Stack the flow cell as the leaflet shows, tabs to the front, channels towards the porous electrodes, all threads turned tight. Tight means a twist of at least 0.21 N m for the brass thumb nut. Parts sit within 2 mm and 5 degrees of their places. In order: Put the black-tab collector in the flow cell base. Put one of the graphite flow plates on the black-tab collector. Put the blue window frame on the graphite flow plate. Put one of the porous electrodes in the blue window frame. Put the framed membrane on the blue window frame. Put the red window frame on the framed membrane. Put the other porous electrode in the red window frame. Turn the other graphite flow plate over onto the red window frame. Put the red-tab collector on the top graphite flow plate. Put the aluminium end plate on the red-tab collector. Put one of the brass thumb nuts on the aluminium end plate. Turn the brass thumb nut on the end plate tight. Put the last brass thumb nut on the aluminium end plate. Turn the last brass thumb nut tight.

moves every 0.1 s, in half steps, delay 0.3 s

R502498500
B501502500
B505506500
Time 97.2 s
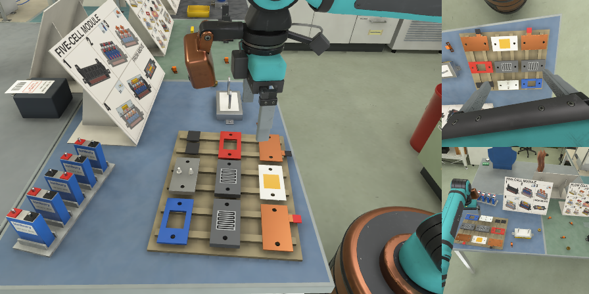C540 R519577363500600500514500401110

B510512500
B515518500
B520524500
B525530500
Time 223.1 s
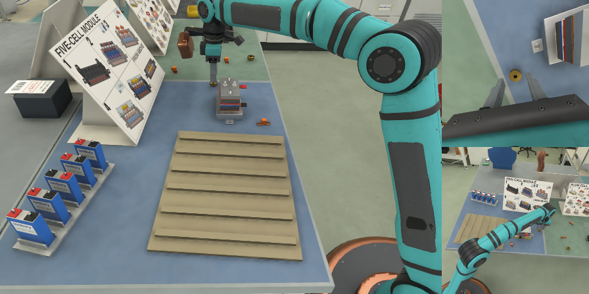C540 R498627493500600500496500400046

hold
hold
hold
R502496498500500500470
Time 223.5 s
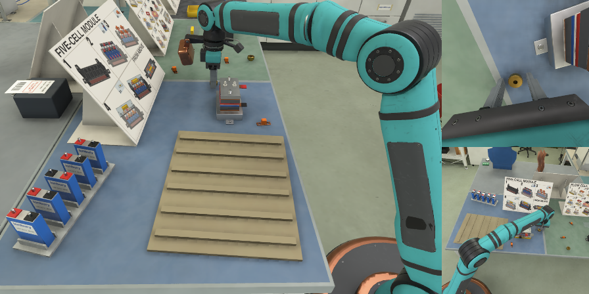C540 R498632493500600500496500400046

hold
hold
hold
hold
hold
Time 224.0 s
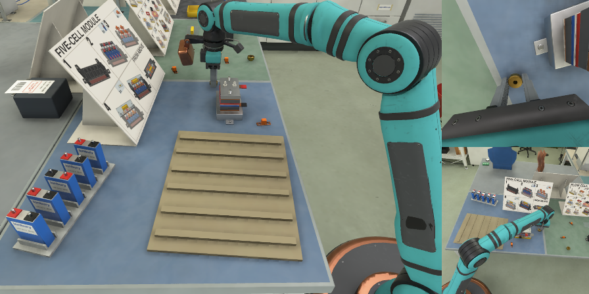C540 R498632493500600500496500400027

R503478496500498500500
R503456494500496500500
R503432486500486502500
R504424476500476502500
R504424466500464502500
R506428458500458500500
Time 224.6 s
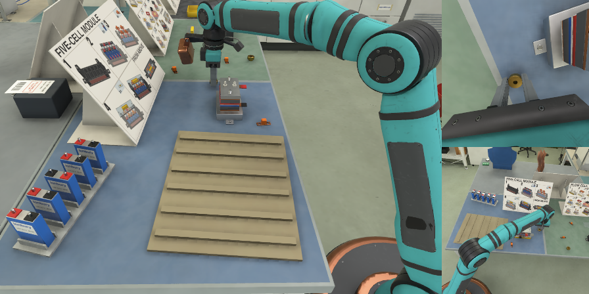C540 R498628492500600500498500400027

R508430457500454500500
R509434453500454500500
R511438451500454502500
R514444446500454502500
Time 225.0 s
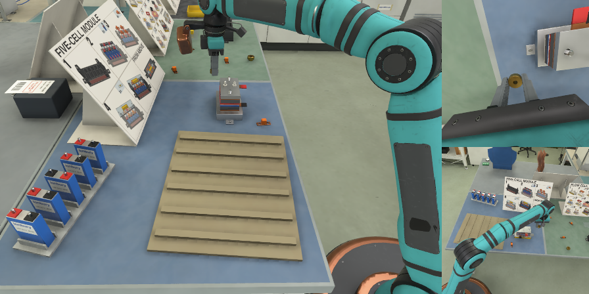C540 R499615486500600500519500402027

R519450445498452502500
R523452441498452502500
R526458438498454502500
R529464432498454502500
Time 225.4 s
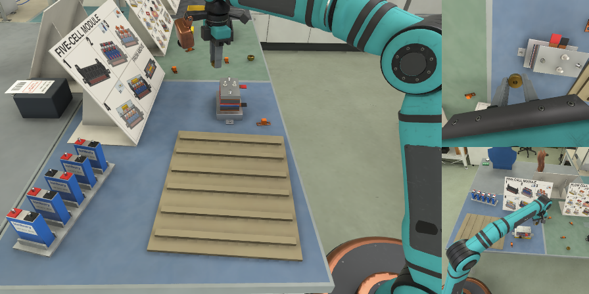C540 R500605478499600500546500411027

R527474432500454500500
R527484434500454500500
R524494437500454500500
R521504441500454500500
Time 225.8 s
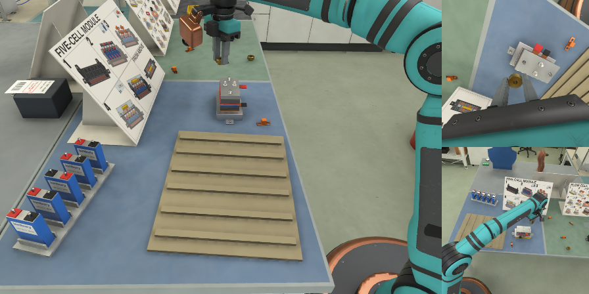C540 R505598467498600498570500428027

R519514445500454498500
R516522446502454498500
R513528452502458498500
R512532458502464500500
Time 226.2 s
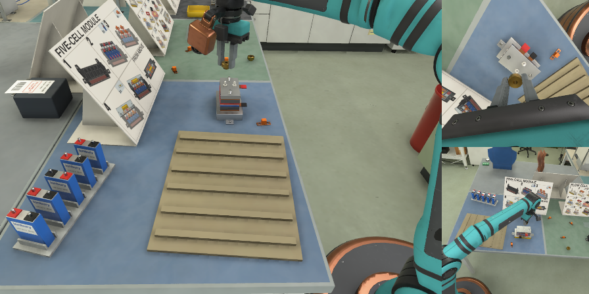C540 R509598457499600498587500451027

R510534471502476500500
R505536483500486500500
R503524493
R503512496500498500500
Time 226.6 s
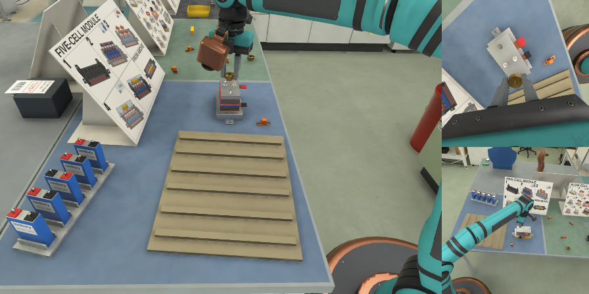C540 R510603449500600500596500472027

hold
hold
hold
hold
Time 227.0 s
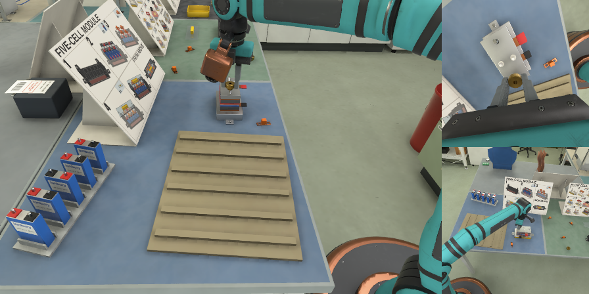C540 R511608447500600500598500478027

hold
R503498496
R503502496
R503506496
R502508498
R502506498
R502504498
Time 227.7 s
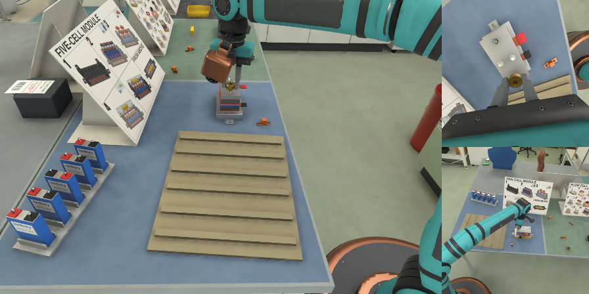C540 R511609447500600500598500478027

hold
R502496498
hold
hold
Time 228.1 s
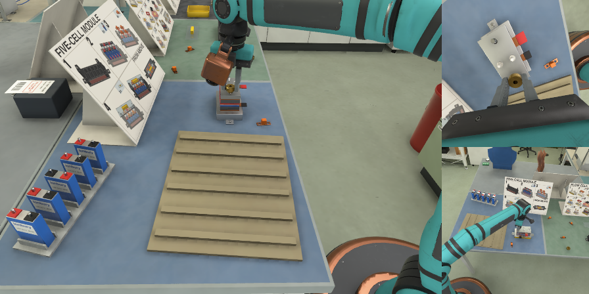C540 R511610447500600500598500478027

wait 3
R502496498500544500500
R502498498500590500500
R502498498500624500500
R502498498500630500500
R502498498500630500500
R502498498500632500500
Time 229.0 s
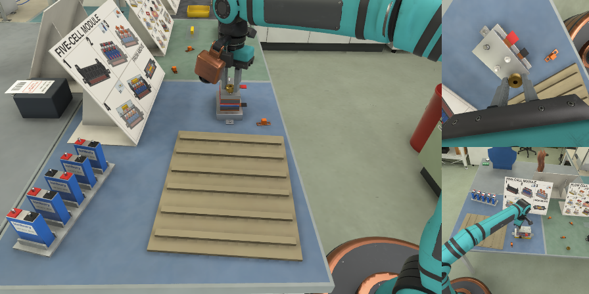C540 R511610447500600500580500440027

R502498498500632500500
R502498498500632500500
R502498498500630500500
R502498498500630500500
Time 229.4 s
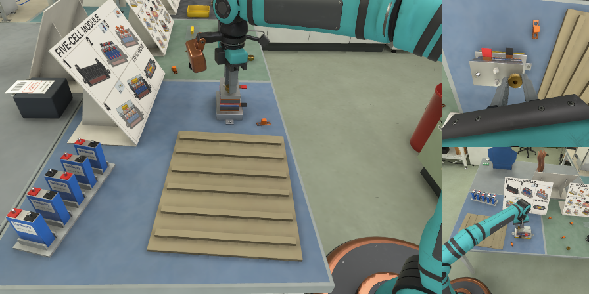C540 R511610447500600500512500401027

R502498498500630500500
R502498498500632500500
R502498498500632500500
R502498498500632500500
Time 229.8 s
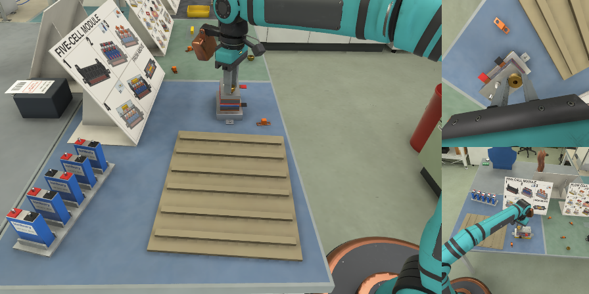C540 R511610447500600500438500422027

R502498498500632500500
R502498498500632500500
R502498498500632500500
R502498498500630500500
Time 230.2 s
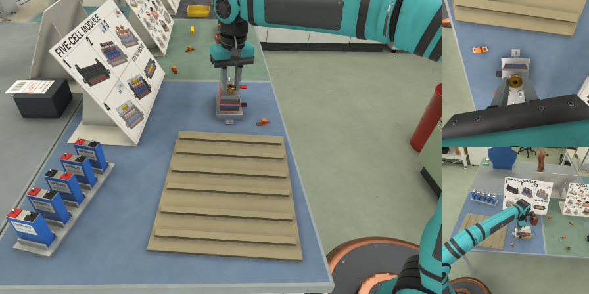C540 R511610447500600500400500491027

R502498498500630500500
R502498500500630500500
R502498500500632500500
R502498500500632500500
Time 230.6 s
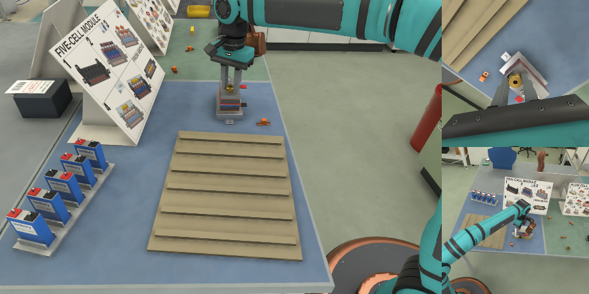C540 R511610447500600500424500565027

R502498498500632500500
R502498498500624500500
R502498498500592500500
R502498498500552500500
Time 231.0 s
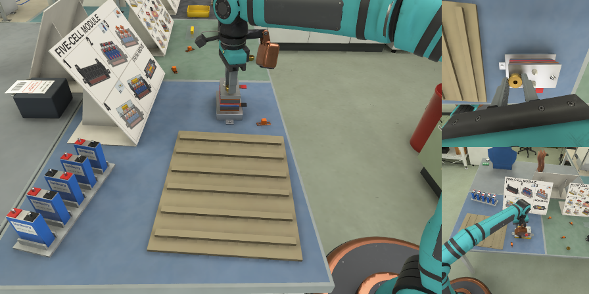C540 R511611447500600500494500600027

hold
hold
hold
R502498500500496500510
